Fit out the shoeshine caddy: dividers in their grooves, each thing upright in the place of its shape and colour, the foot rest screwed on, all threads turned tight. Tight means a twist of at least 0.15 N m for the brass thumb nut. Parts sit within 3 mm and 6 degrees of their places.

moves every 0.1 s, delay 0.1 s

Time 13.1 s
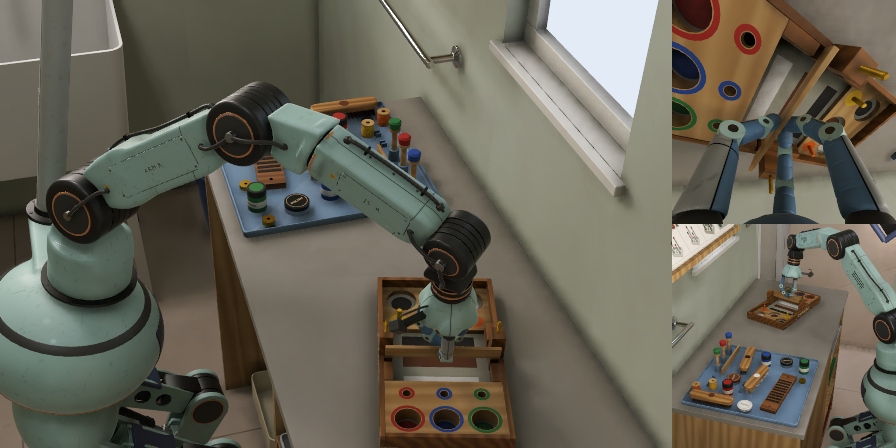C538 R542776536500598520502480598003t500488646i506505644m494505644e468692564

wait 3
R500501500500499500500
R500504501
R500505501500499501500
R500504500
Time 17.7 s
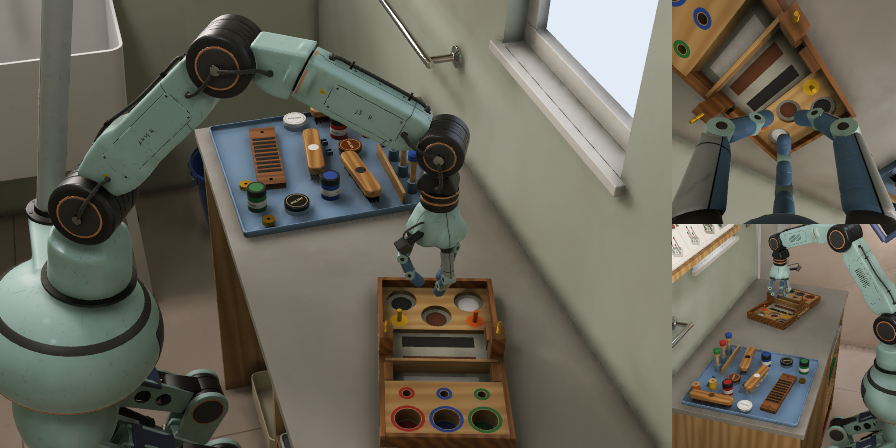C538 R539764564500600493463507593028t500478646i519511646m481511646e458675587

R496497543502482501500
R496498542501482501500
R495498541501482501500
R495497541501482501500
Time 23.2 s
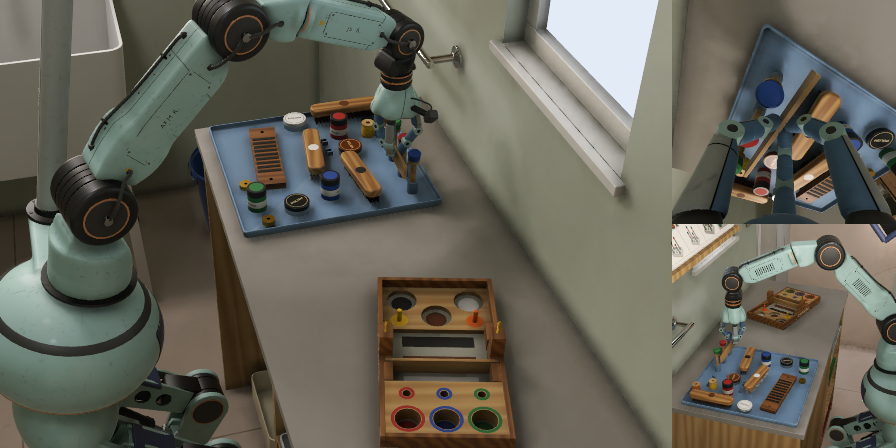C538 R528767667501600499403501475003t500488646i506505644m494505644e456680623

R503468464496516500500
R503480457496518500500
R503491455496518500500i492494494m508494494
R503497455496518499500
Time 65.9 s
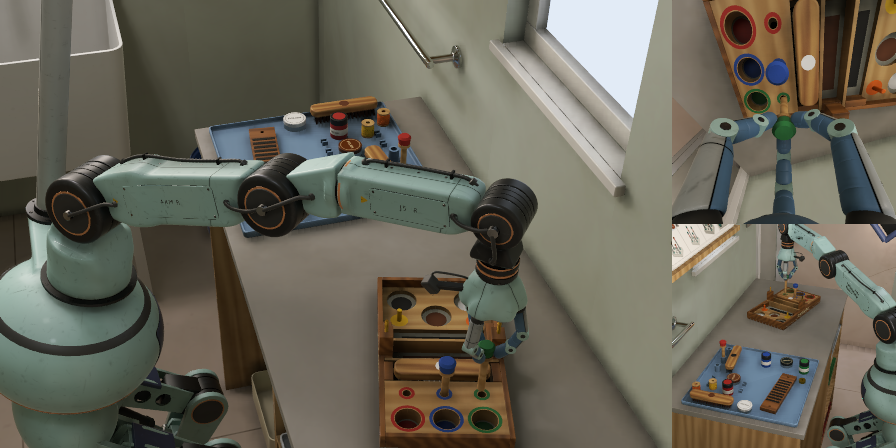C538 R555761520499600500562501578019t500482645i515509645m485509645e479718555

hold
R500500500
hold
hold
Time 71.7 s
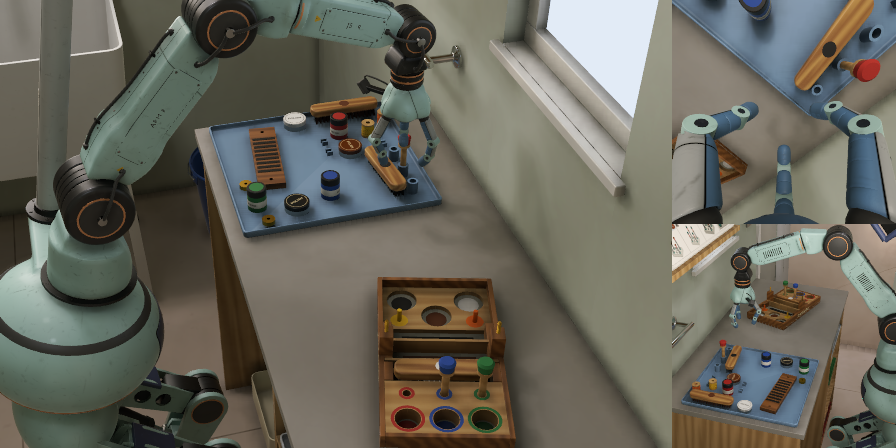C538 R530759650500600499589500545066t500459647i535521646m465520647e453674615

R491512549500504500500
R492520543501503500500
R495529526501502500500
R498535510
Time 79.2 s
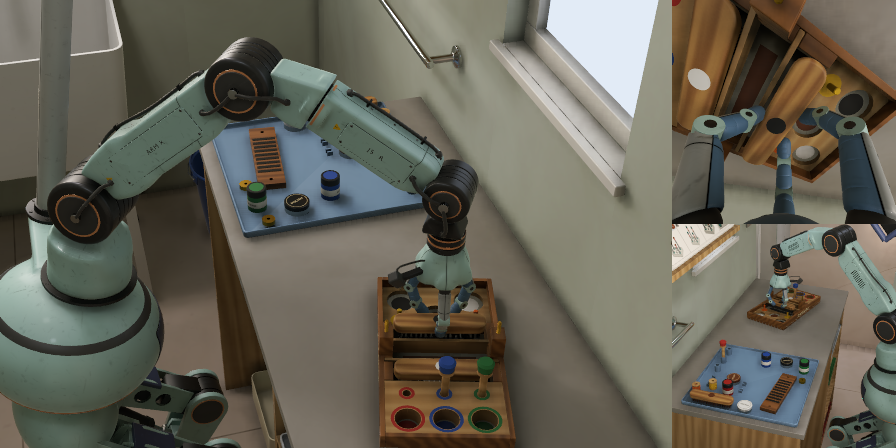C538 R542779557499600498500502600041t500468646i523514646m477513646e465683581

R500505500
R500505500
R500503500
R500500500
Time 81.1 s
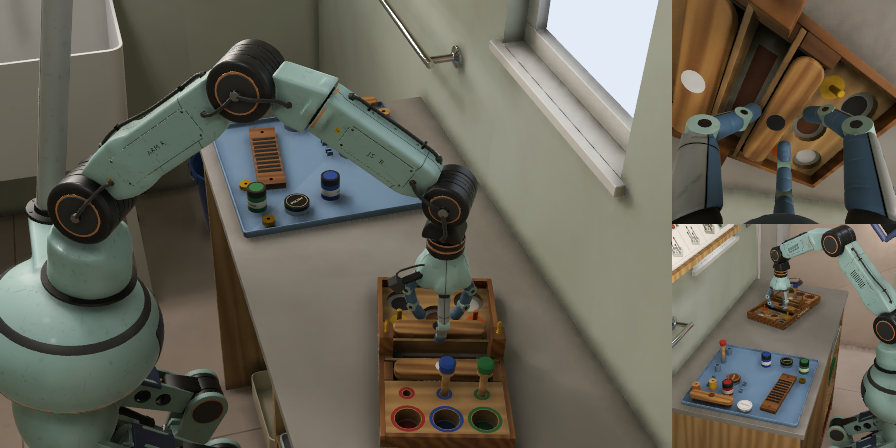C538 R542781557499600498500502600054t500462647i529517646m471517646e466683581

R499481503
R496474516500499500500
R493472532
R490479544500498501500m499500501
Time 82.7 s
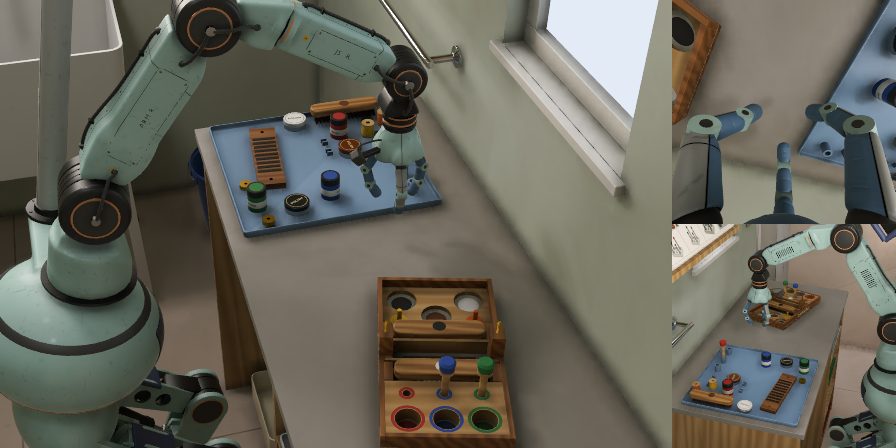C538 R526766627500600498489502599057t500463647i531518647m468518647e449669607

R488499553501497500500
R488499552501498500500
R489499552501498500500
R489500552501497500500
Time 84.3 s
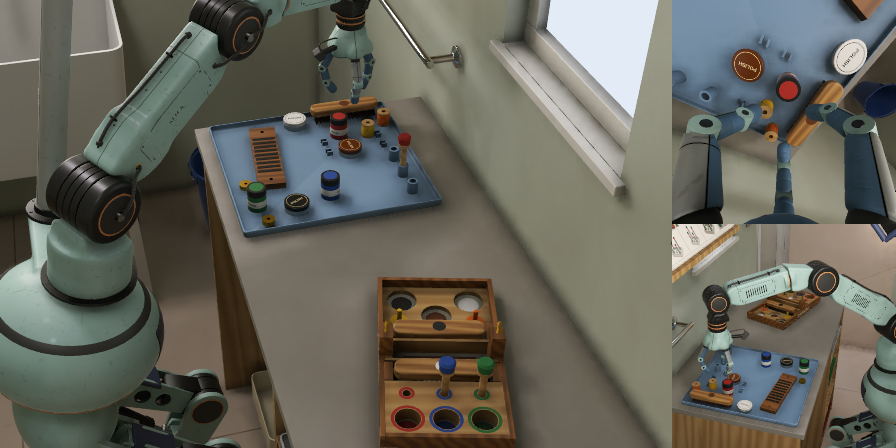C538 R505765720501600500474500597057t500464647i531518647m468518647e452697651

R493524531
R497522518
R500517508
R501509502
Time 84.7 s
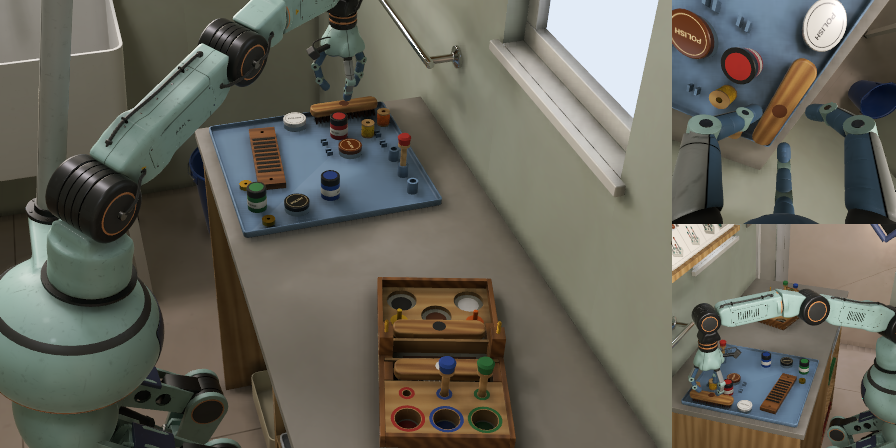C538 R502774734500600499473501596057t500464647i531518647m468518647e452716663

hold
hold
hold
hold
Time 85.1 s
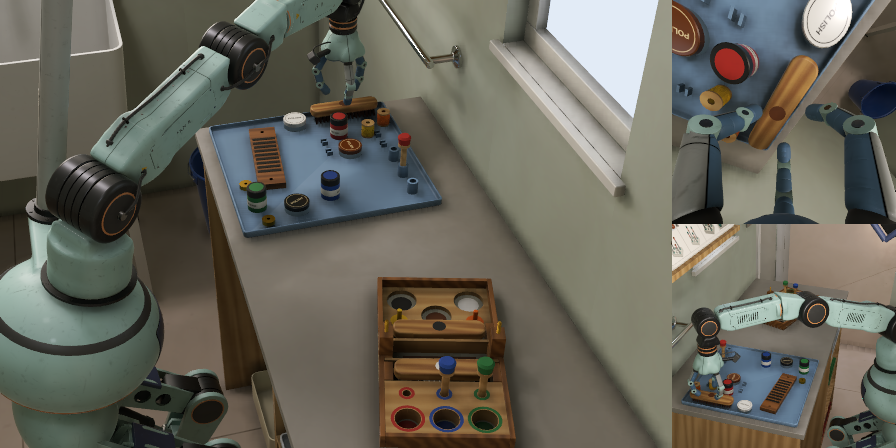C538 R502776734501600500473500596057t500464647i531518647m468518647e452717663

R500505500501499500500t500495500i505503500m496503500
R500510499
R500512499i504502500
R500511500
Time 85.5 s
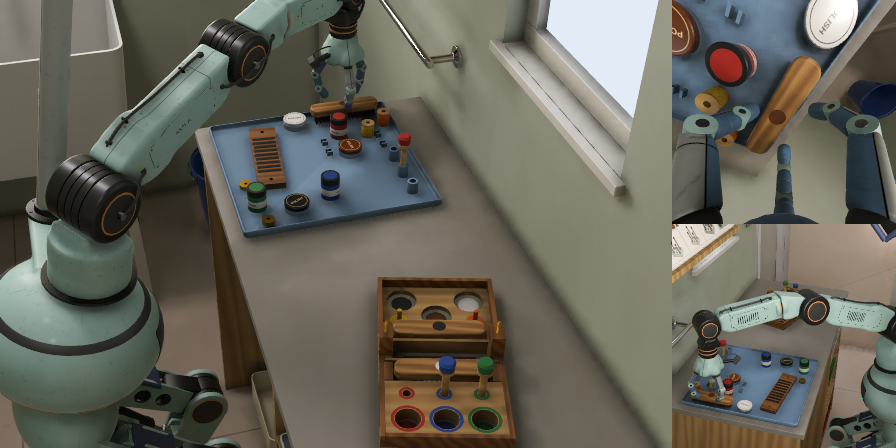C538 R502779734501600501472500596065t500459647i535520647m465520647e452716662

R500509500
R500506500
hold
hold
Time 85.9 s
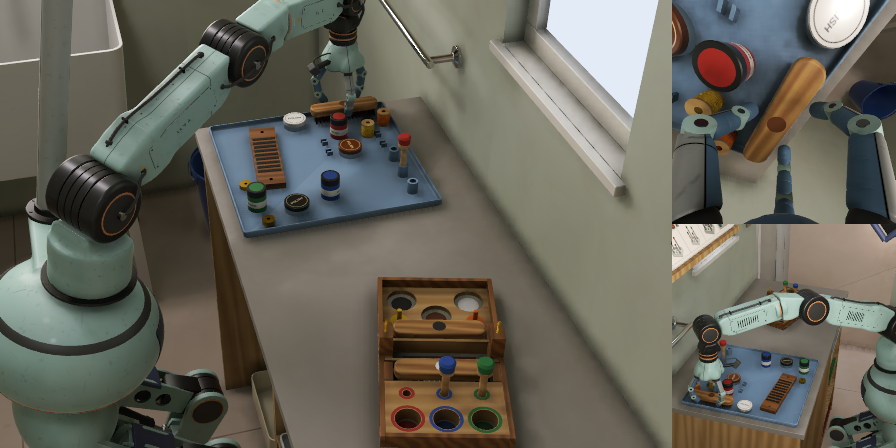C538 R502783734501600501472500596067t500459646i536521647m464521647e452716662

hold
Rt500512500i490494500m511494500
hold
Rt500512500i490494500m511493500
Rt500502499i498499499m503498499
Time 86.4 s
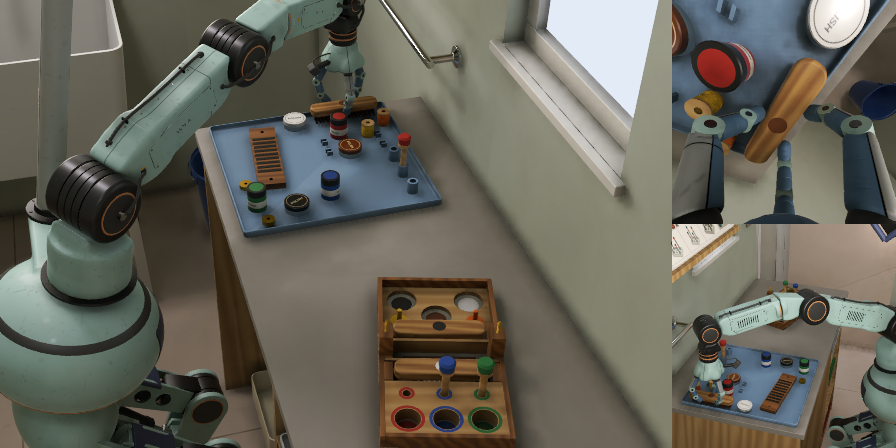C538 R502782734501600501472500596049t500468647i528517647m473517647e452715662

Rt500504498i496497498m504496498
Rt500508497i492494497m508494496
R500496500t500509497i492493497m508494496
R500489500t500511497i492493497m508493497
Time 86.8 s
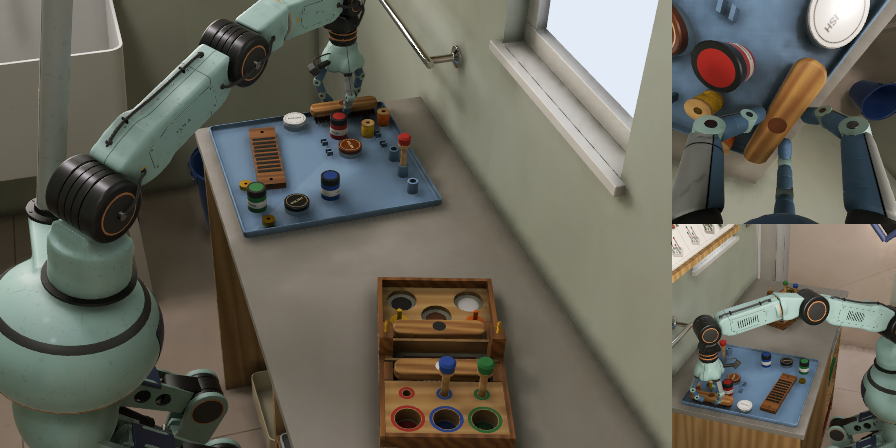C538 R502782734501600501472500596043t500468646i524515646m477515646e452715662

R501477497t500512497i496493498m504493498
R502465492500501500500t500511497
R503459482t500510497m502493498
R505460471499502500500
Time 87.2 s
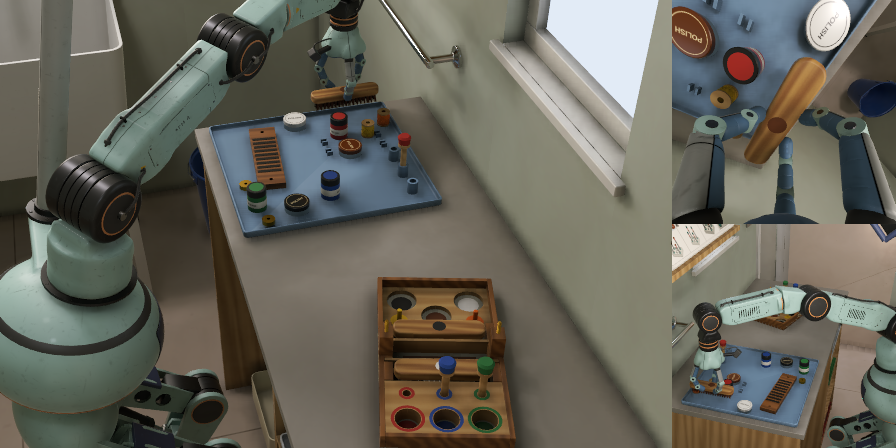C538 R503771732501600501473499596040t500469647i522515645m479515645e452712661

R508466461i498492499m502492499
R509474455500502500500
R510481451500502500500
R510487449500502500500t500511497i499492498m501492498
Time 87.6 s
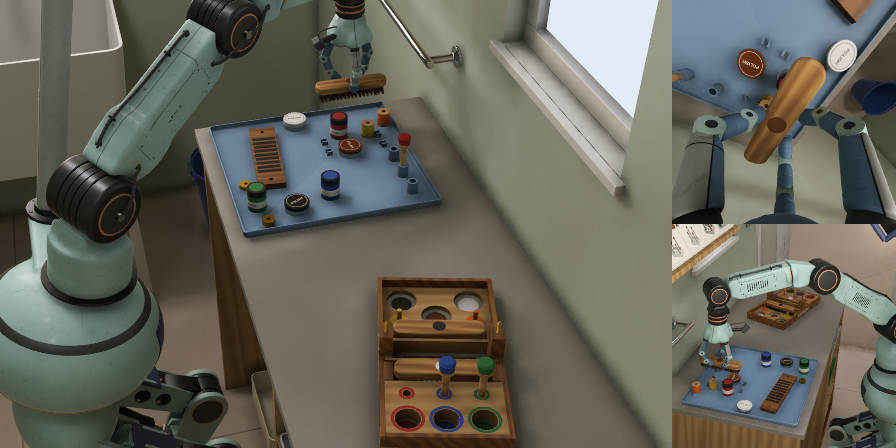C538 R506757714501600501475499597040t500468647i522514646m479514646e451693648

R510491448499502500500
R510494448499502501500
R511496448499503501500m500492499
R511498448499503500500
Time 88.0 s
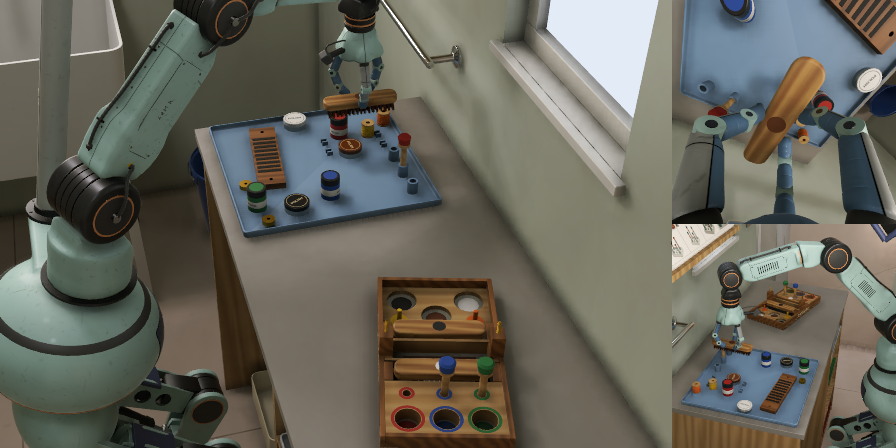C538 R511754691500600501478499598040t500468647i522513645m479514645e449679633

R510499448500502500500
R510499448500502500500i494496498m507495497
R511499448499503500500
R511500448499503500500
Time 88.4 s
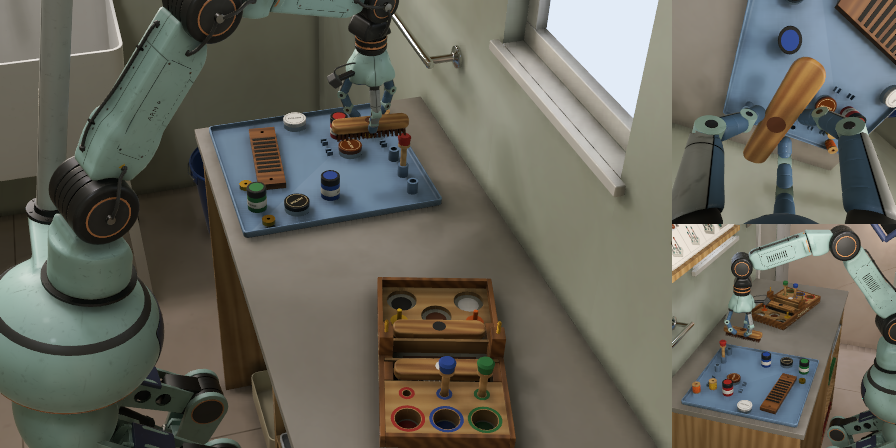C538 R516754668501600501482499598040t500468647i522514645m479514645e446671621

R511500448499502500500
R510499448499502500500
R511499448499503500500
R511499447499503500500
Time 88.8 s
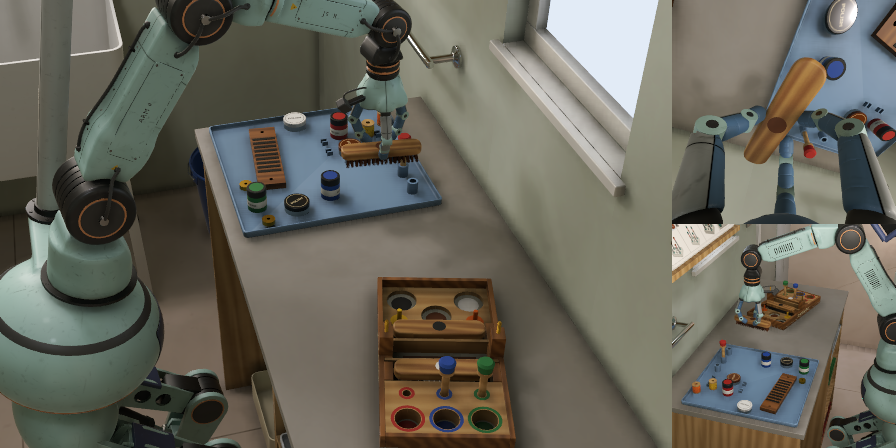C538 R521754645500600501486499599038t500468647i520515645m481515645e444667612

R511500448499503500500
R511499449
R511499448499502500500
R510500448499503500500
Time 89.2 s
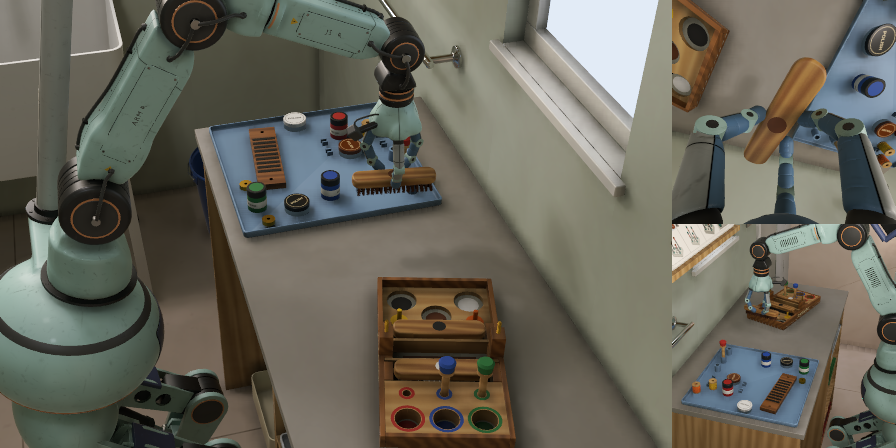C538 R526753622500600500489500599038t500468647i520515645m481515645e444666605

R511500448499503500500
R511500448499503500500
R511500448
R511499448500502499500
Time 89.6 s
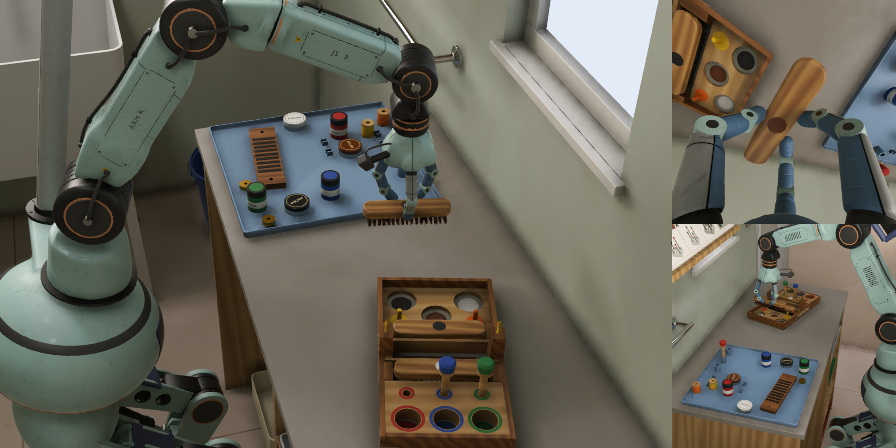C538 R530754599500600500494500600038t500468647i520515645m481515645e446666599

R511500448499503499500
R511499448
R511500448499502500500
R511500448500502500500
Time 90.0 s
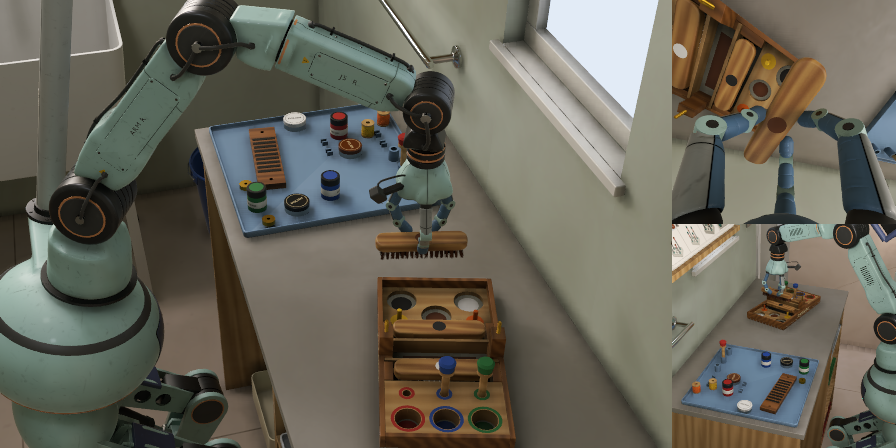C538 R535753576500600500497500600038t500468647i520515645m481515645e451669591

R511503448499502500500
R511507448499502500500
R510514455
R508521464499501499500
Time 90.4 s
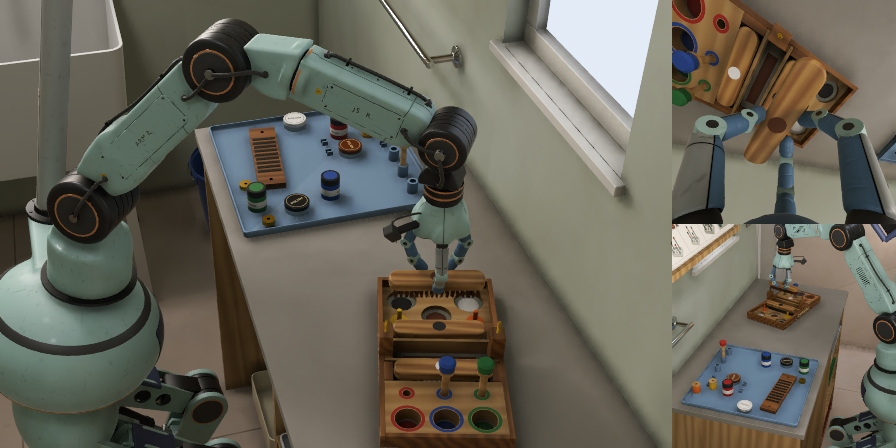C538 R540756553500600500500500600038t500468647i520515645m481515645e458675582

R505523478499501499500
R502518491
R500512498
hold
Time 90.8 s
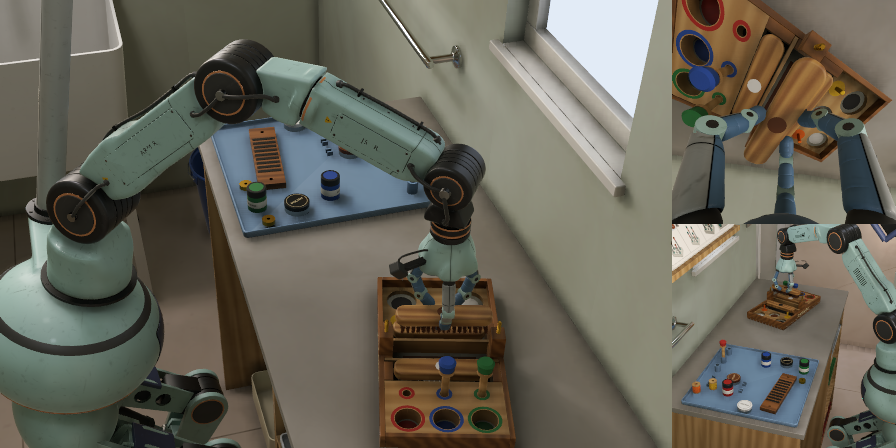C538 R542764545500600500501500600038t500468647i520515645m481515645e463681576

R500501501
hold
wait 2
R500501500
R500503500500501500500
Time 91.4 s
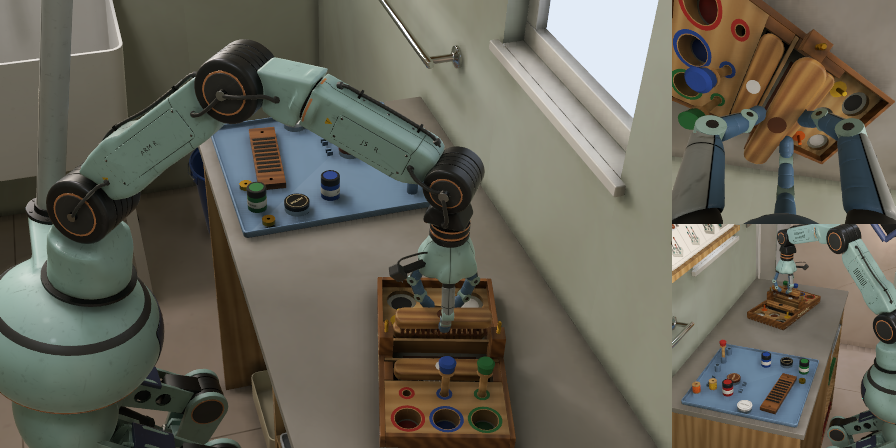C538 R542765545500600499501501600038t500468647i520515645m481515645e463681576

R500505500
R501506500499500501500
R501506500
R500505501
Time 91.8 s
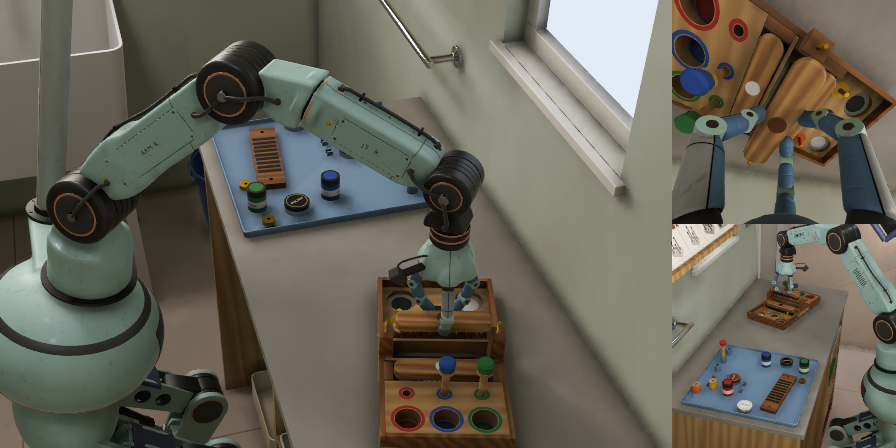C538 R542767545500600499501501600038t500468647i520515645m481515645e463682576

R500505501499501500500
R500505500
R500506500
R500506500
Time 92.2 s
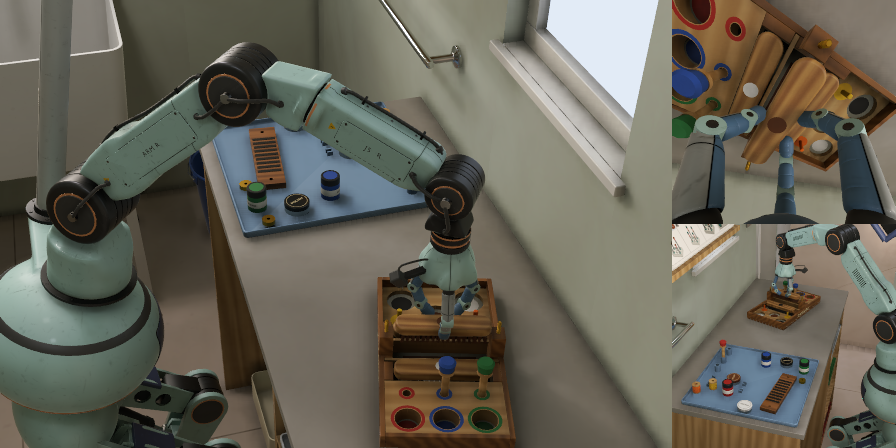C538 R542770545499600498502502600038t500468647i520515645m481515645e464682576

R500505500
R500505500
R500505500
R500505500
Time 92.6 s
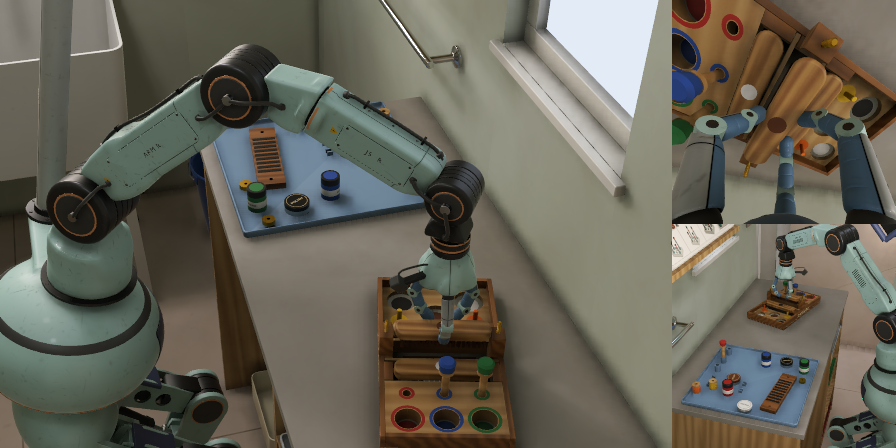C538 R542772545499600498502502600038t500468647i520515645m481515645e465683576

R500505500
R500506500
R500506500
R499505500
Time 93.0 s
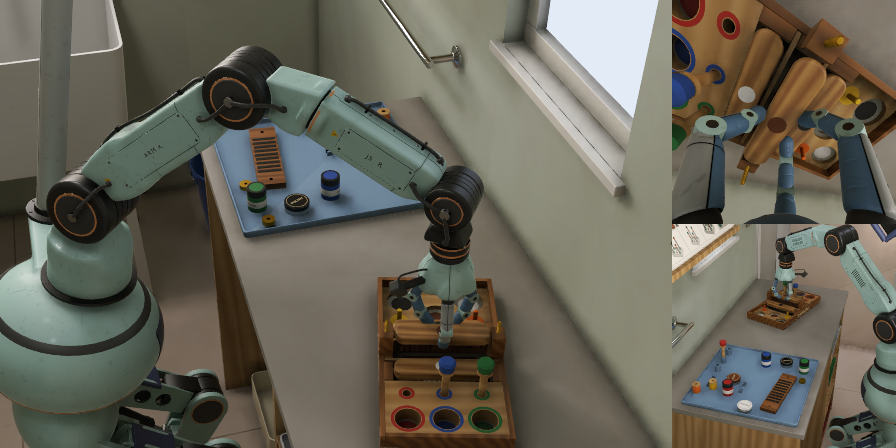C538 R542775545500600498502502600038t500468647i520515645m481515645e465684576

R499505500
R500505499
R500504499
R500504500
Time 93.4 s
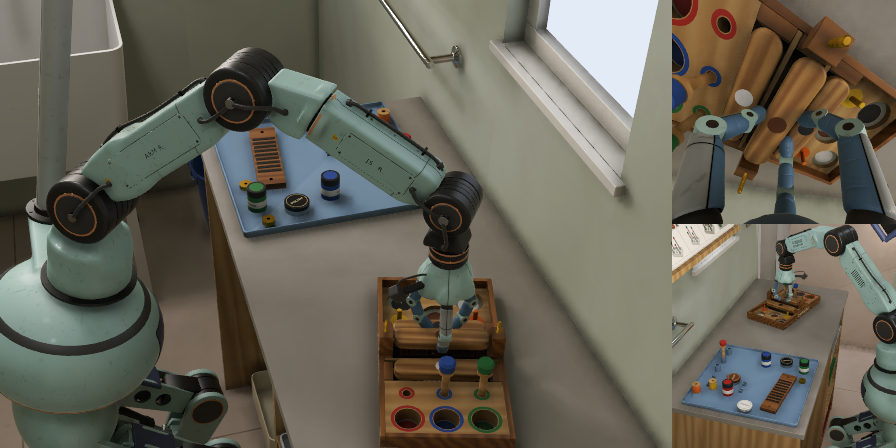C538 R542777545499600498502502600038t500468647i520515645m481515645e466684576

R500504500
R500503500
R500501500
hold
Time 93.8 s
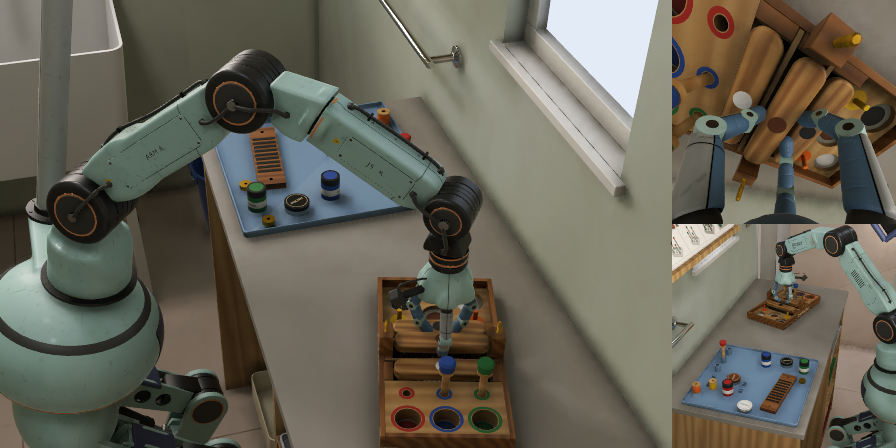C538 R542779545499600498502502600038t500468647i520515645m481515645e466685576

hold
R500500500t500505499i498497499m502497499
Rt500499500i499500500m501500500
Rt500498500i502501500m498501500
Rt500496500i504502500m496502500
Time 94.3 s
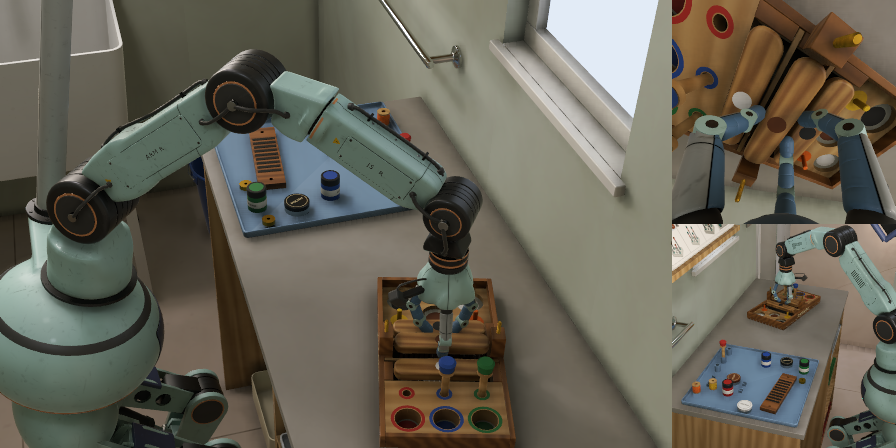C538 R542779545499600498502502600039t500467647i520515645m481515645e466685576

Rt500495500i508503501m491503501
Rt500497499i508502501m491502501
Ri507501501m493501501
hold
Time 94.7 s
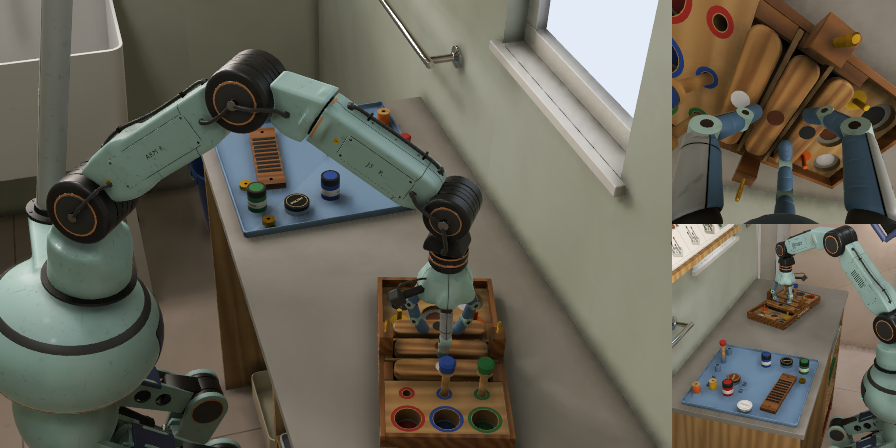C538 R542779545500600498502502600052t500463647i527518646m473518646e466685576

R500495500m498500501
R500486501i502500501m497500501
R497480511t500501500m498500500
R493478528i501500500
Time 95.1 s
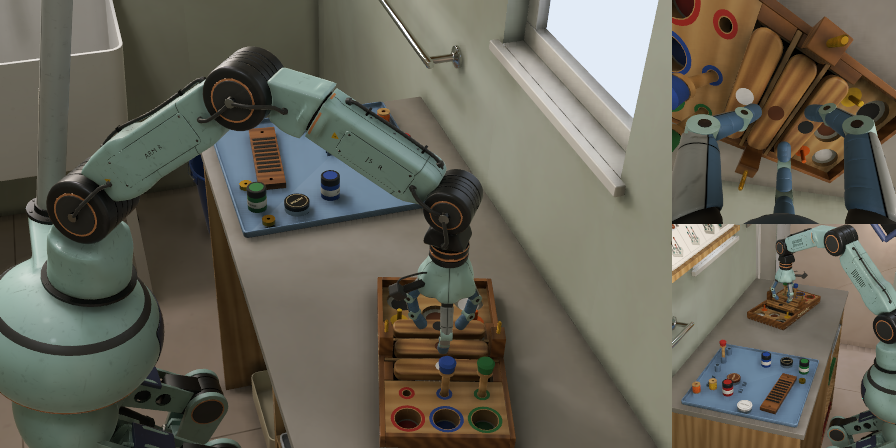C538 R542775546500600498502502600056t500463646i531518647m469518647e465684576

R490482543500501500500
R489490550
R488497551501501500500
R488500551501502500500
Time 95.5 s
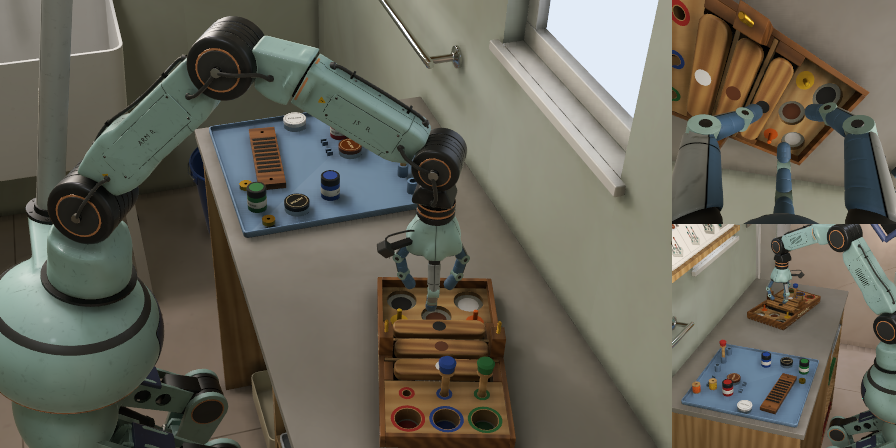C538 R538769564500600497503503600056t500464646i531518646m469518646e459676585

R488500551501502501500
R488500551501502501500
R488501551
R488501552501501500500
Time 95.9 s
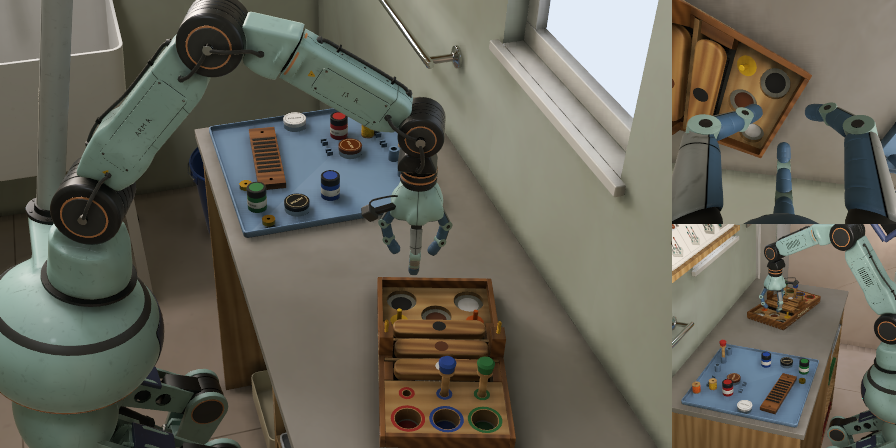C538 R532769587500600498506502600056t500464646i531518646m469518646e453671593

R488500552501502500500
R488501551
R488500551501502500500
R488501551
